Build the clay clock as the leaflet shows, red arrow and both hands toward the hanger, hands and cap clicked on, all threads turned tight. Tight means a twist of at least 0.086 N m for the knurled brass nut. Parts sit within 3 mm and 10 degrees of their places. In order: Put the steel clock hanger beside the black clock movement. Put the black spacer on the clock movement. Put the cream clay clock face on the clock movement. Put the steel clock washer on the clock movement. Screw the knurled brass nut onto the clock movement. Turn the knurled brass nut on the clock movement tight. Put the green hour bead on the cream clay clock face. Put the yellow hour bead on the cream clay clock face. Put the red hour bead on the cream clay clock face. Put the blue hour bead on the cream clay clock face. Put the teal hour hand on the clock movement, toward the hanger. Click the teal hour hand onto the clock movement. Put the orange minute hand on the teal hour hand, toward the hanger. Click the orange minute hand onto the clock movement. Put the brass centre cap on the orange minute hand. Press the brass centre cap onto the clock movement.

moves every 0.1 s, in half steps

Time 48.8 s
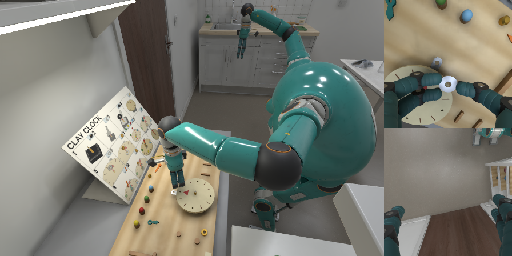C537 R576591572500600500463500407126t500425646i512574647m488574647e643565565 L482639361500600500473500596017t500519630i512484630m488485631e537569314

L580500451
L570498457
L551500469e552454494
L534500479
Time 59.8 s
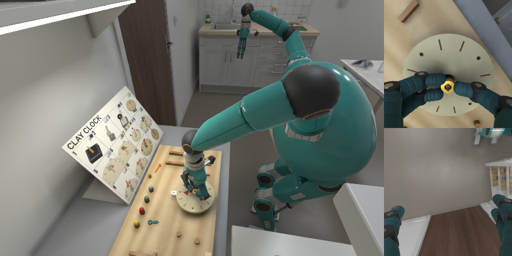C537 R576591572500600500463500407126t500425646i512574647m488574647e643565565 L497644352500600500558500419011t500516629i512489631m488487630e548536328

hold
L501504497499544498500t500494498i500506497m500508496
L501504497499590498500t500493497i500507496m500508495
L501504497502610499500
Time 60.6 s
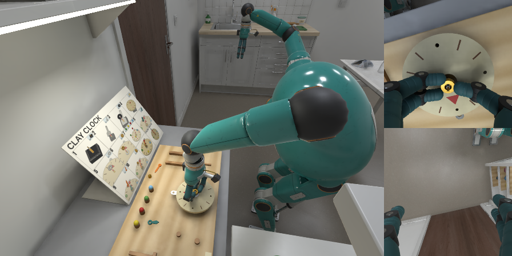C537 R576591572500600500463500407126t500425646i512574647m488574647e643565565 L497645352500600500443500418011t500516629i512489630m488487630e549543320

L500504500500612500500
L500504500500612500500
L500502500499610498500
L500502500499610498500
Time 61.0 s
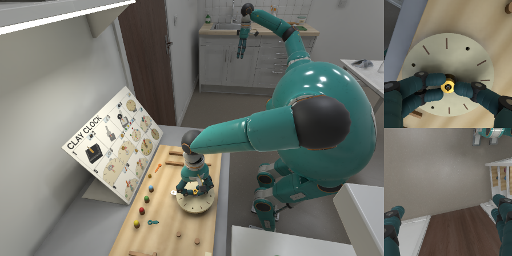C537 R576591572500600500463500407126t500425646i512574647m488574647e643565565 L497645352500600499401500485011t500516629i512489630m488487630e550546318

L500504500502612499500
L502504499502610499500
L502502499500610500500
L502502499500612500500
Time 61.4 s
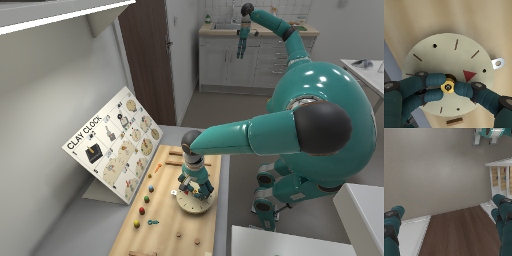C537 R576591572500600500463500407126t500425646i512574647m488574647e643565565 L497645352499600500421500561011t500516629i512489630m488487630e551547316

L502504499499612498500
L502504499499610498500
L502502499501608497500
L502502499502610499500
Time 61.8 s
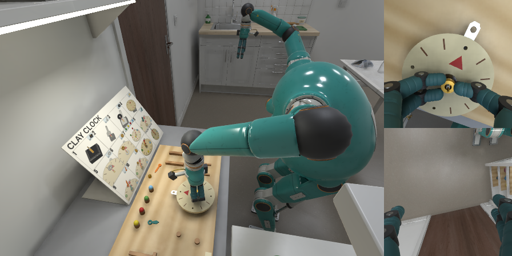C537 R576591572500600500463500407126t500425646i512574647m488574647e643565565 L497645352500600500481500598011t500516629i512489630m488487630e551549315

L502502499500610500500
L502502499500610500500
L501502497499610498500
L501502497499608498500
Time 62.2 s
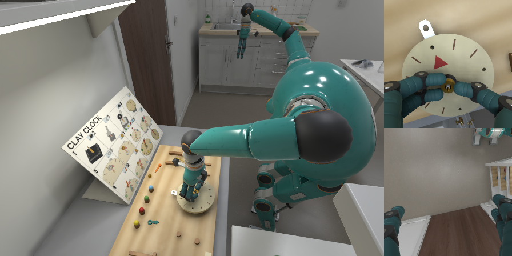C537 R576591572500600500463500407126t500425646i512574647m488574647e643565565 L497645352500600500558500581011t500516629i512489630m488487630e551550314

L501502497500610500500
L501502497502610499500
L500502496500610500500
L500502496500610500500
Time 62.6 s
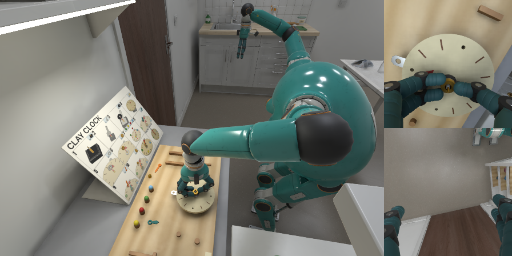C537 R576591572500600500463500407126t500425646i512574647m488574647e643565565 L497645352500600501600500503011t500516629i512489630m488487630e551551314

L500502496500602500500
L500502496499564498500
Le500510496
hold
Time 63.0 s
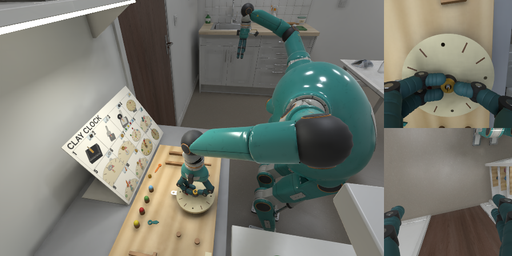C537 R576591572500600500463500407126t500425646i512574647m488574647e643565565 L497645352500600500594500465011t500516629i512489630m488487630e551552313

hold
Lt500494498i500505497m500506497
Lt500498499i500502499m500502499
Lt500501500i500499500m500499500
Lt500502500i500498500m500498500
Lt500503500i500497500m500497500
L498502497
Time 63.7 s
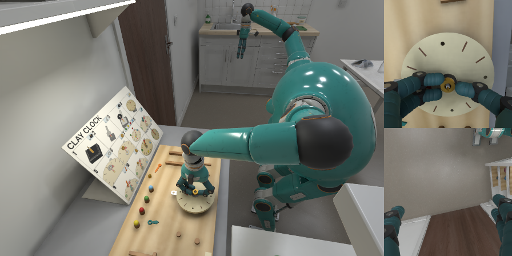C537 R576591572500600500463500407126t500425646i512574647m488574647e643565565 L497645352500600500594500465016t500518629i512487631m488485630e551552313

hold
Lt500499500
L500500500500492500500t500499500
L500500500500456500500
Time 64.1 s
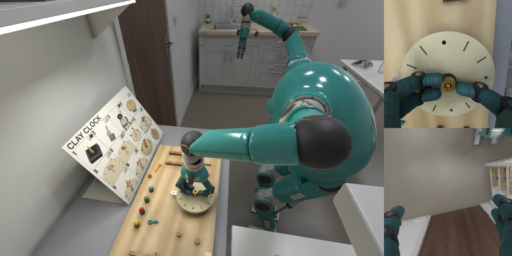C537 R576591572500600500463500407126t500425646i512574647m488574647e643565565 L497645352500600500594500467016t500518629i512486631m488484630e551552313

L500500500500416500500
L500500500499396503500
L500500500499392503500
L500500500500392500500
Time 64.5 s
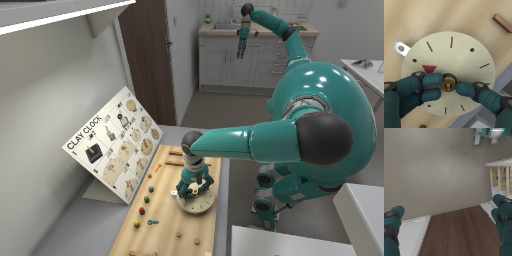C537 R576591572500600500463500407126t500425646i512574647m488574647e643565565 L497645352500600500589500545016t500518629i512486631m488484630e551551314

L498500501500392500500
L498500501500392500500
L500500500500392500500
L500500500498392501500e500500500
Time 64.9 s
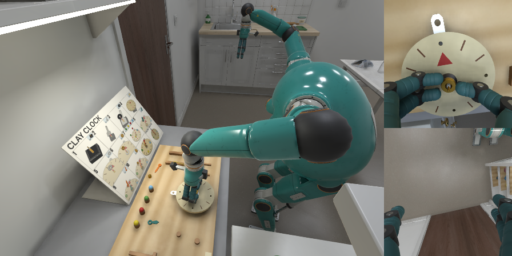C537 R576591572500600500463500407126t500425646i512574647m488574647e643565565 L497645352500600500539500592016t500518629i512486631m488484630e551550314

L500500500498392501500
L500500500500390500500
L500500500500390500500
L500500500500392500500
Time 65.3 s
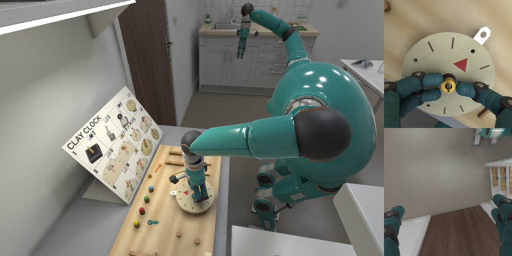C537 R576591572500600500463500407126t500425646i512574647m488574647e643565565 L497645352500600500452500588017t500519629i512486631m488484630e551549315

L500502500500392500500
L500500500498392501500
L500500500498392501500t500499499e499496503
L500500500500392500500
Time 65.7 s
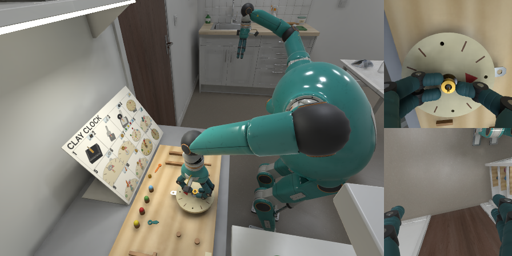C537 R576591572500600500463500407126t500425646i512574647m488574647e643565565 L497645352500600500404500526016t500518629i512486631m488484630e550548316

L500500500500390500500
L500500500500390500500
L500500500498392501500
L500500500498392501500
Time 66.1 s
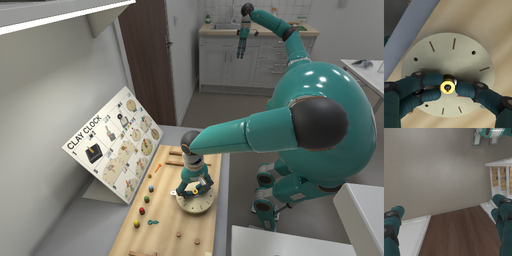C537 R576591572500600500463500407126t500425646i512574647m488574647e643565565 L497645352500600500410500457016t500518629i512486631m488484630e550546318

L501500502500392500500t500500501e499492505
L500500500501392502500
L500500500501392502500
L500500500500392500500i500499500
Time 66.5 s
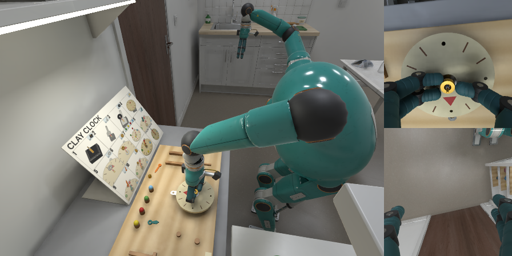C537 R576591572500600500463500407126t500425646i512574647m488574647e643565565 L497645352500600500477500403016t500518630i512486631m488484630e549543320

L500500500500392500500i500498500
L500500500500390500500
L500500500500398500500e495484519
L498500501500436500500i500499500
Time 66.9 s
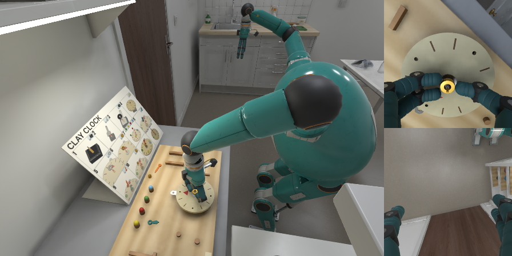C537 R576591572500600500463500407126t500425646i512574647m488574647e643565565 L497645352500600500550500413017t500518630i512484631m488484630e548539324

L500500500500476500500
hold
Lt500495500i500504500m500504500
Li500505500m500505500
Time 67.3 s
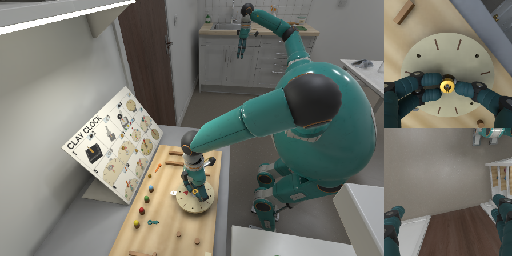C537 R576591572500600500463500407126t500425646i512574647m488574647e643565565 L497645352500600500553500415014t500516630i512485631m488485630e548539325

Lt500499500i500501500m500499500
Lt500499498i500501499m500500499
Lt500495496i500503497m500503497
Lt500492494i500506496m500506496
L498500501500508500500t500495497i500503498m500503498
L498498501500546500500t500495498i500504498m500505498
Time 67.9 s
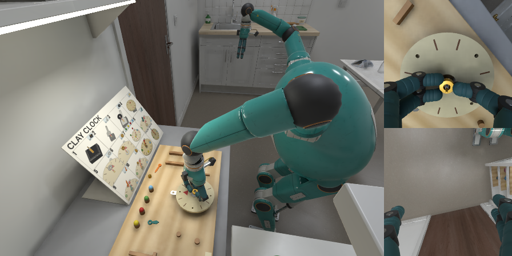C537 R576591572500600500463500407126t500425646i512574647m488574647e643565565 L497645352500600500552500414011t500515628i512486630m488486629e548539325

L500498500500586500500
L502500499500608500500i500505498
L500500500500612500500t500494498m500506498
L500500500500610500500t500493497i500506497m500506497
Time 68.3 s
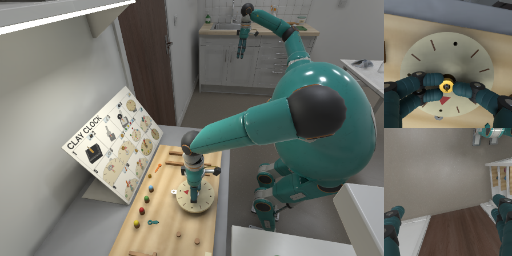C537 R576591572500600500463500407126t500425646i512574647m488574647e643565565 L497645352500600500492500400011t500515629i512486630m488486630e549543321

L501500502499610498500i500507497m500507497
L503500501499612498500t500492496i500508496m500508496
L502500499500612500500
L502500499502612499500
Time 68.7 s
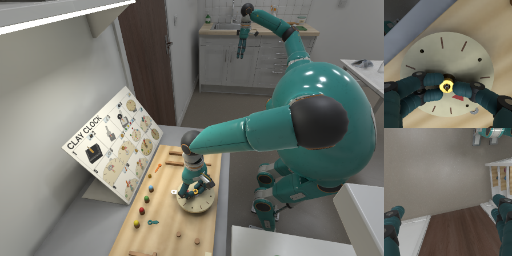C537 R576591572500600500463500407126t500425646i512574647m488574647e643565565 L497645352500600500416500446011t500514629i512487631m488486630e550546318

L502500499499612498500
L500500500500612500500
L500500500500612500500
L502500499500612500500
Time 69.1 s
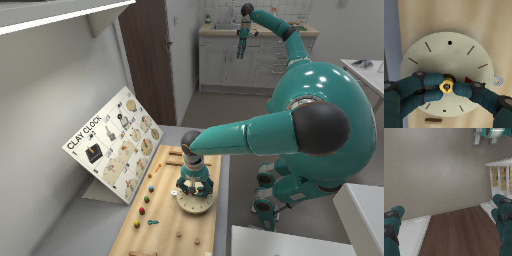C537 R576591572500600500463500407126t500425646i512574647m488574647e643565565 L497645352500600500401500516011t500514629i512487631m488486630e550548316

L502500499500612500500
L502500499499612498500
L501500497499612498500
L501500497502612499500
